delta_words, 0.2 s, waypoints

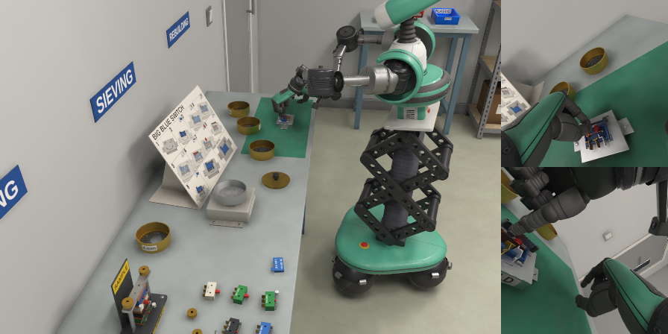R 193 901 1999, -31 76 58, -74 -57 35, 7, tips 15 32 124, 16 63 125, 6 44 74, -10 40 66, -21 39 59. L 114 911 1861, 3 100 4, 100 -3 -2, 0, tips 15 -40 125, 17 -50 125, 6 -45 63, -10 -43 56, -22 -42 51. Base. Camera 953, -1 54 84, 100 2 0

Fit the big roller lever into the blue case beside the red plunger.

R right 0 open 1i500500500m500500500r500500500l500500500 L down 2 open 1t502487496i501506498m500500500r500500500l500500500 B500500500
